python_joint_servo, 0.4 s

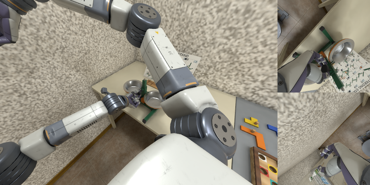R joints 118 24 -94 65 140 -59 118, 639 44 1373, 0 100 0, 39 0 -92, 32, tips 15 23 124, 24 71 125, 6 70 125, -10 40 66, -21 39 59. L joints 74 -10 -93 87 54 -40 -164, 397 -368 1009, 3 -100 0, -14 -1 99, 24, tips 16 -27 124, 24 -65 126, 6 -67 125, -10 -42 57, -21 -40 52. Torso joints 710. Base. Head -47 44. Camera 106 -60 1425, 49 -53 -69, -74 -68 0
right.servo_j([2.064, 0.418, -1.639, 1.131, 2.448, -1.032, 2.057])
right.gripper.move(0.032)
right.move_thumb(0.015, 0.023, 0.124)
right.move_index(0.024, 0.071, 0.125)
right.move_middle(0.006, 0.070, 0.125)
right.move_ring(-0.010, 0.040, 0.066)
right.move_little(-0.021, 0.039, 0.059)
left.servo_j([1.291, -0.182, -1.615, 1.527, 0.935, -0.690, -2.860])
left.gripper.move(0.024)
left.move_thumb(0.016, -0.027, 0.124)
left.move_index(0.024, -0.065, 0.126)
left.move_middle(0.006, -0.067, 0.125)
left.move_ring(-0.010, -0.042, 0.057)
left.move_little(-0.021, -0.040, 0.052)
torso.move(0.710)
base.move(0.000, 0.000, 0.000)
head.move(-0.826, 0.768)

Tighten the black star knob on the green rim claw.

right.servo_j([2.065, 0.418, -1.639, 1.132, 2.448, -1.032, 2.058])
right.gripper.move(0.033)
right.move_thumb(0.014, 0.023, 0.124)
left.servo_j([1.306, -0.190, -1.654, 1.560, 0.752, -0.714, -2.790])
left.gripper.move(0.009)
left.move_thumb(0.017, -0.051, 0.116)
left.move_index(0.022, -0.051, 0.122)
left.move_middle(0.005, -0.056, 0.121)
left.move_ring(-0.011, -0.042, 0.056)
left.move_little(-0.021, -0.042, 0.051)
